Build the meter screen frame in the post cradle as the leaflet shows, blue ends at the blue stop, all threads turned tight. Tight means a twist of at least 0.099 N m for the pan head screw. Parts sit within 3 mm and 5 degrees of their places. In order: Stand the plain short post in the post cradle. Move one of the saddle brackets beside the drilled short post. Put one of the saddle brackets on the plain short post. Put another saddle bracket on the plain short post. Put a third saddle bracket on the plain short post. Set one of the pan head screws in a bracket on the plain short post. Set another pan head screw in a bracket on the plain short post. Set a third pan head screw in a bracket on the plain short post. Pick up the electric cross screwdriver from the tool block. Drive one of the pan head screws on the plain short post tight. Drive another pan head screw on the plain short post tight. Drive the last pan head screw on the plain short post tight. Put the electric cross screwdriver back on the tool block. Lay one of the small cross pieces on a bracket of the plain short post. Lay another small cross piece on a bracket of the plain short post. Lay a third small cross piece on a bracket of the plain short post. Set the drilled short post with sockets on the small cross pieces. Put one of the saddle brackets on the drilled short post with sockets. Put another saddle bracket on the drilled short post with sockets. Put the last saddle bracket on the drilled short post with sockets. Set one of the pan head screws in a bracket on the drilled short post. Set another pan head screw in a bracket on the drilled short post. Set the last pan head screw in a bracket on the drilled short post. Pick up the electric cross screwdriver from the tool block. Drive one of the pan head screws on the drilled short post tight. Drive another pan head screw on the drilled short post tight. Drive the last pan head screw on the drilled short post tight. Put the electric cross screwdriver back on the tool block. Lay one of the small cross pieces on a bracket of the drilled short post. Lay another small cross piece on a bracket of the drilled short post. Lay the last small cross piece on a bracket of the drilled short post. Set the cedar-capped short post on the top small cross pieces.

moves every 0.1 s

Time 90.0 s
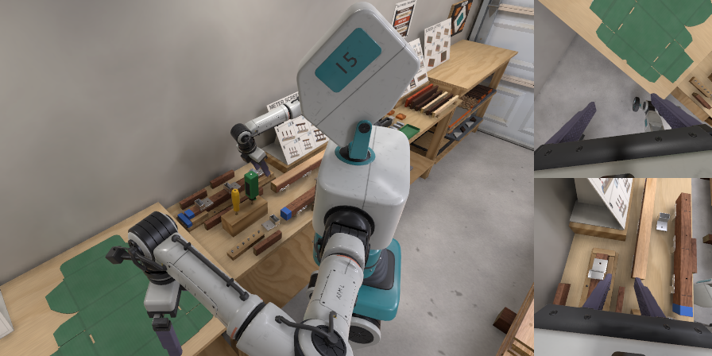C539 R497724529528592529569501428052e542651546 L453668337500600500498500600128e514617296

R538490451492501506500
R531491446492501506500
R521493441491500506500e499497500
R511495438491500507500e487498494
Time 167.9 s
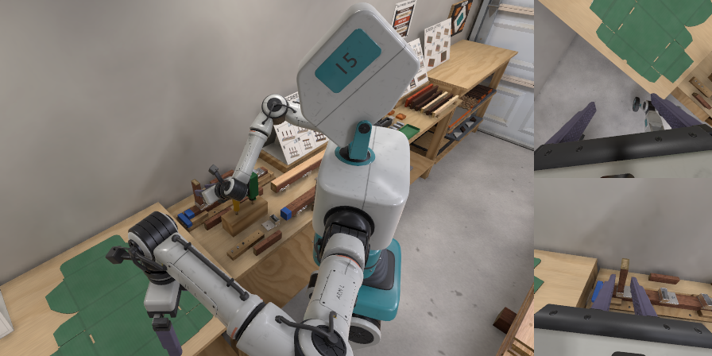C539 R435713488442555560573501569035e506633500 L453668337500600500498500600128e514618296

R521478484493502503500
R516482496485504506500
R511487509476505508500
R508493520468508510500
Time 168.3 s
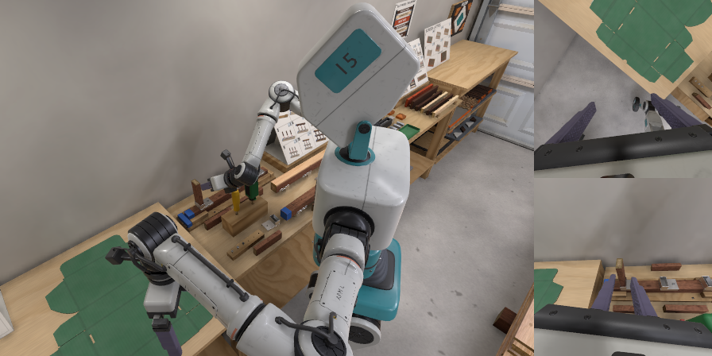C539 R442706488439564547575527560035e511626511 L453668337500600500498500600128e514618296

R508498527462510510500
R509503530460511507500
R510505530460512505500e558514559
R512507528461513502500e559516548
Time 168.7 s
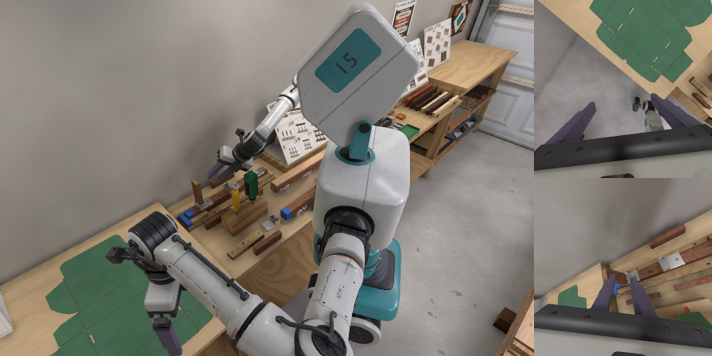C539 R446707500437576516578560519035e534631539 L453668337500600500498500600128e514618296

R515509526461514499500
R518511525461515496500
R519512523462515494500
R521514520462515491500
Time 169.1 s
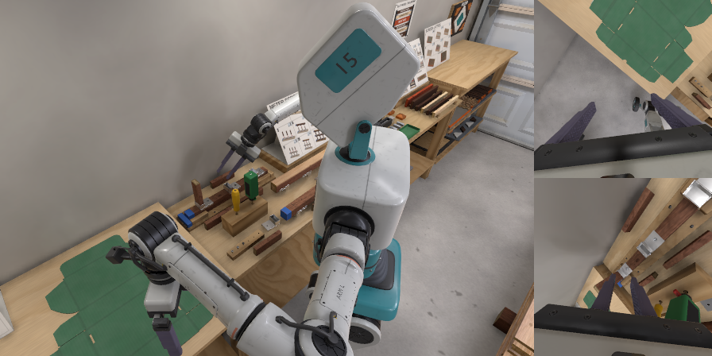C539 R455712511442580483579551466035e557639552 L453668337500600500498500600128e514618296

R522516517462515487500
R524519511463514484500
R524522503465513483500
R520525493470511483500
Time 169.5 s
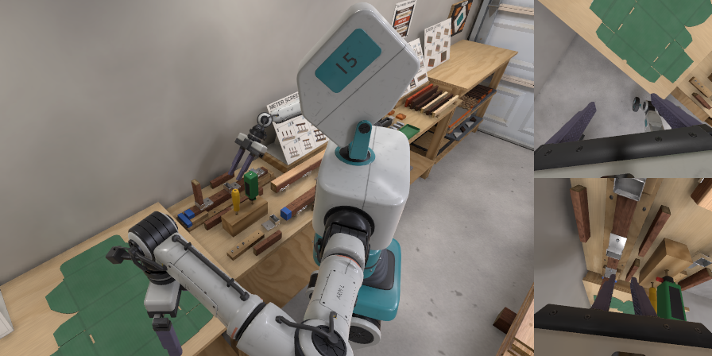C539 R465721515453574452575505434035e567647555 L453668337500600500498500600128e514618296

R514527486476509484500
R505526482485506489500
R497522483493503495500
R496515488
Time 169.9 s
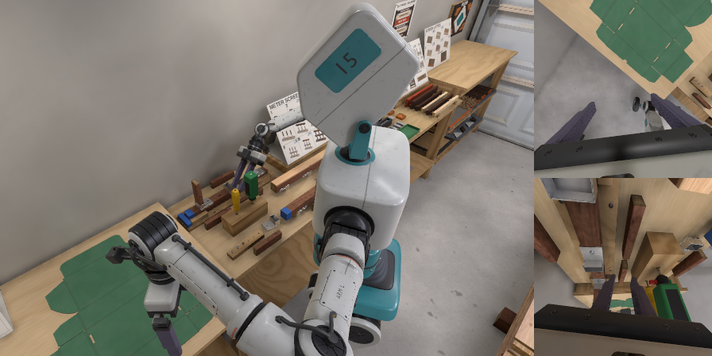C539 R466731507459569441569481430035e563654553 L453668337500600500498500600128e514618296

R497508493
R498503497500500500500
R499502498
hold
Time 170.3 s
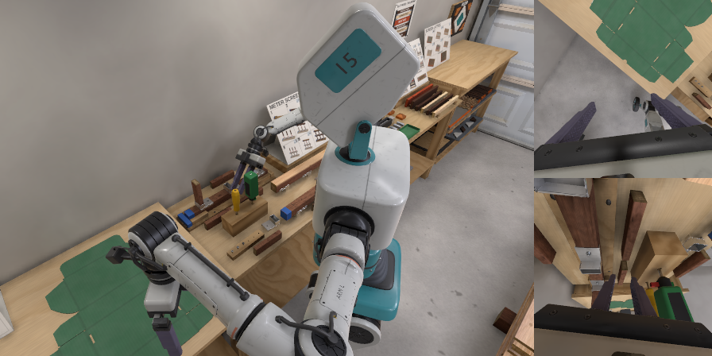C539 R465733506459569441569481430035e561655553 L453668337500600500498500600128e514618296

R500500500
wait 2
R499503497
R496508493500501500500
R493515486500502499500e488503496
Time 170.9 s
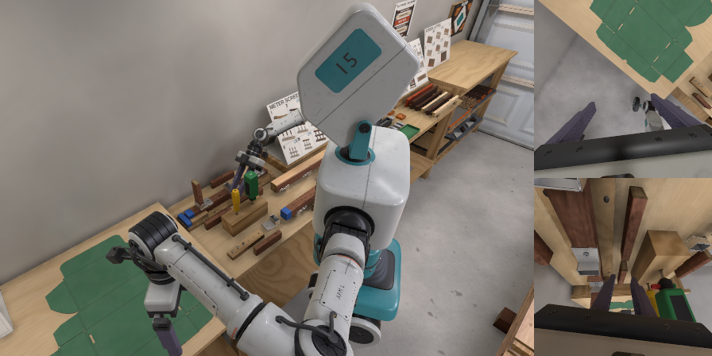C539 R464735504458569441568481429035e560656552 L453668337500600500498500600128e514618296

R489520481500503500500e483505494
R486523478
R485525479
R487521483
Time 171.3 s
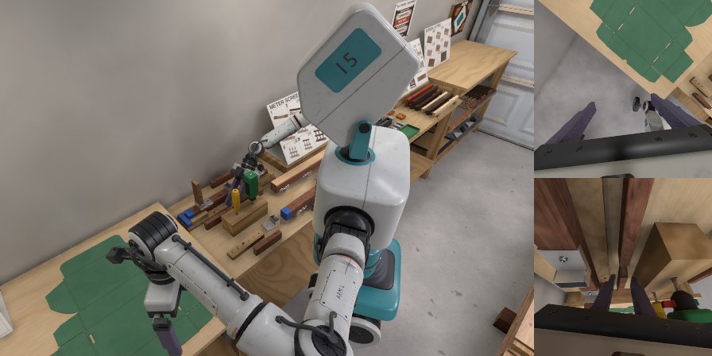C539 R458745495457569442566481428035e551660549 L453668337500600500498500600128e514618296

R490515487
R494509492
R497505496
hold
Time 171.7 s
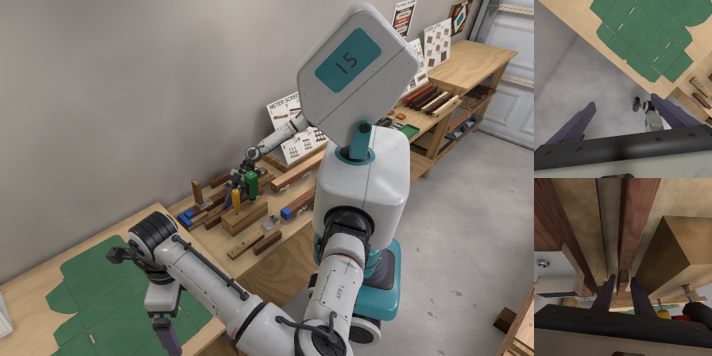C539 R455749492457569442566481428035e547664546 L453668337500600500498500600128e514618296

R500501500
hold
R500500500
hold
hold
R500500500500500500465
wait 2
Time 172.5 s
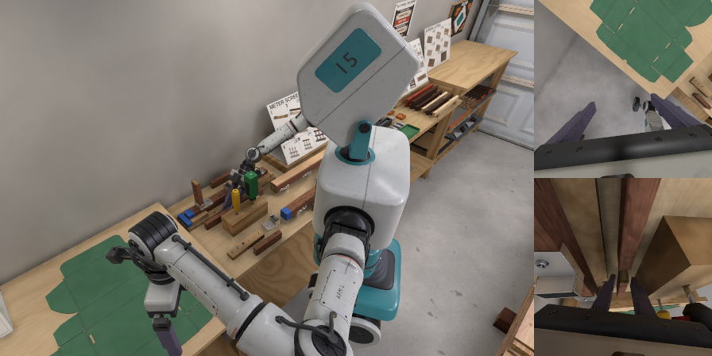C539 R455749492457569442566481428029e547664546 L453668337500600500498500600128e514618296

hold
hold
hold
R500497500
R500491500
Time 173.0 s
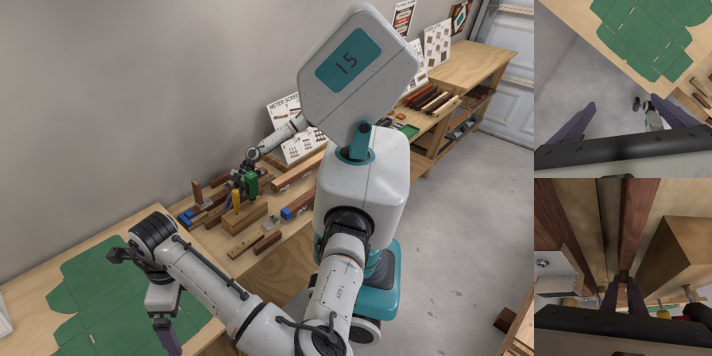C539 R456749492457569442566481428018e547663546 L453668337500600500498500600128e514618296

R500481500
R500471500
R500460504
R500450509
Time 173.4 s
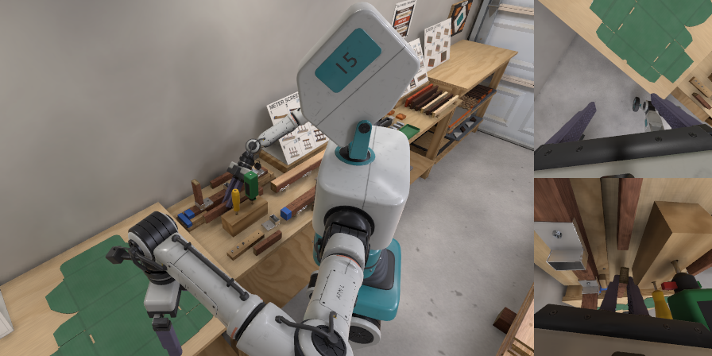C539 R456739492457569443566481427018e550656549 L453668337500600500498500600128e514618296

R500447514506497503500
R500451517517492510500e513463507 Le500500500
R500460519526488514500e512461504
R499468518530485515500
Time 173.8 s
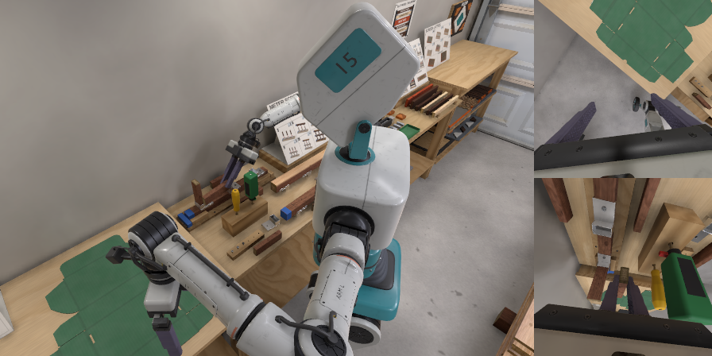C539 R456716500453576455574507433018e556641552 L453668337500600500498500600128e514618296

R499474518533483514500
R499478517535482512500
R499480516536481509500
R499482516537481507500
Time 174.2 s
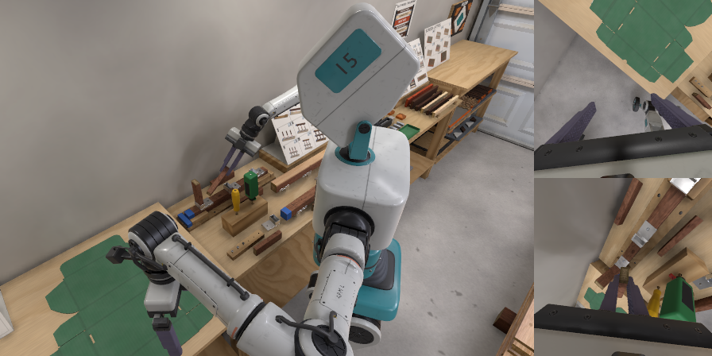C539 R456707506447582479582544464018e556629550 L453668337500600500498500600128e514618296

R499484516537481504500e488475489
R499486515537481501500e484482489
R500487515538481498500e481486488
R501490514538481495500e478483484
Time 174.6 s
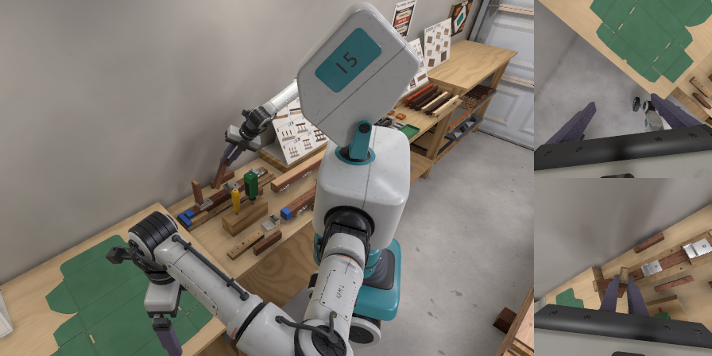C539 R455700513446583511584552518018e550621546 L453668337500600500498500600128e514617296

R500493513537482493500e475488482
R501498512535484490500e473493482
R501504511530486489500e474498483
R501511508524489490500e476508487
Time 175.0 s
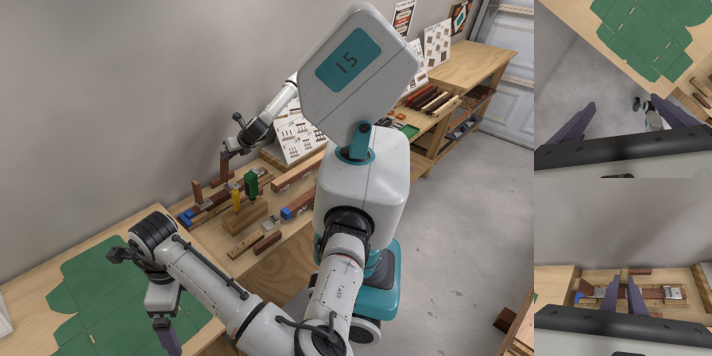C539 R456698520450575544576515563018e539617538 L453668337500600500498500600128e514617296

R501517505516493493500
R500519502507497497500
R500515501
R501508500
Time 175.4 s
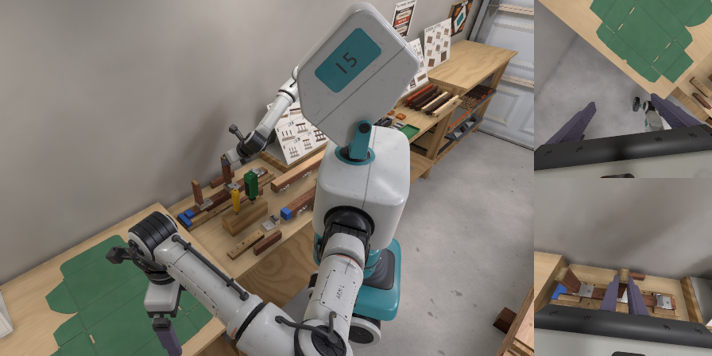C539 R456705521452571551572500569018e533622536 L453668337500600500498500600128e514617296

R501503499
R500502499
hold
hold
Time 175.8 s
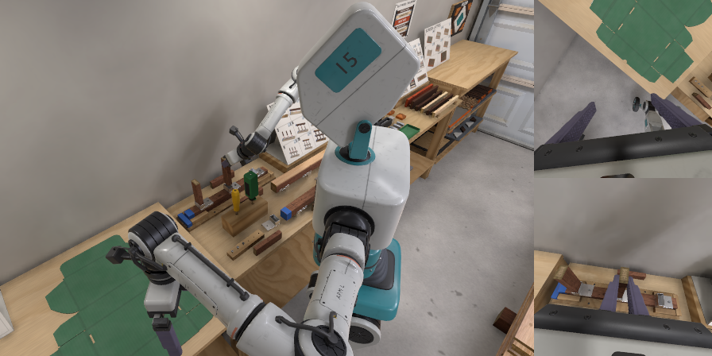C539 R456706521452571551572500569018e533622536 L453668337500600500498500600128e514618296

hold
R500498500497500497500
R501496500494501494500
R501496500494501493500
